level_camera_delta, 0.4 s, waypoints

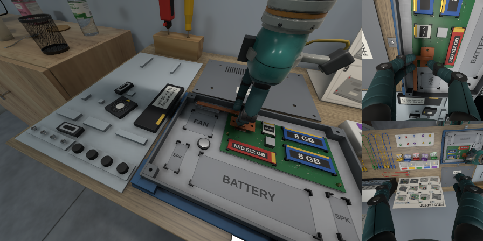R 468 -248 49, 0 100 0, -93 0 37, 126, tips 0 -75 146, 12 74 147, -12 74 147. L 124 192 188, 0 100 0, -38 0 -92, 24, tips 0 18 145, 12 -23 147, -12 -23 147. Base. Head 22 49. Camera 236, 0 75 66, 100 0 0

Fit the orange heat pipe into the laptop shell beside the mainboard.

R500500501500500500500 L498499500499499500486t500486495i500514496m500511497 B500500500
